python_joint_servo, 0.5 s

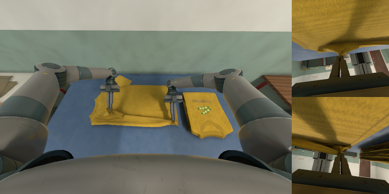R joints 71 25 -118 73 -47 100 -139, 383 -196 59, -93 1 -37, -1 -100 0, 3. L joints 75 29 -115 67 127 -105 34, 452 261 86, -88 -1 -48, 1 -100 1, 5. Torso joints 803. Base. Head 0 56. Camera 128 0 715, 55 0 -83, 0 -100 0
right.servo_j([1.240, 0.433, -2.060, 1.273, -0.829, 1.740, -2.429])
right.gripper.move(0.003)
left.servo_j([1.315, 0.506, -2.011, 1.174, 2.219, -1.833, 0.600])
left.gripper.move(0.005)
torso.move(0.803)
base.move(0.000, 0.000, 0.000)
head.move(0.001, 0.978)

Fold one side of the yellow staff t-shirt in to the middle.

right.servo_j([1.178, 0.360, -2.062, 1.085, -0.796, 1.868, -2.511])
right.gripper.move(0.002)
left.servo_j([1.240, 0.392, -2.012, 0.898, 2.206, -1.941, 0.462])
left.gripper.move(0.002)
head.move(0.003, 0.978)
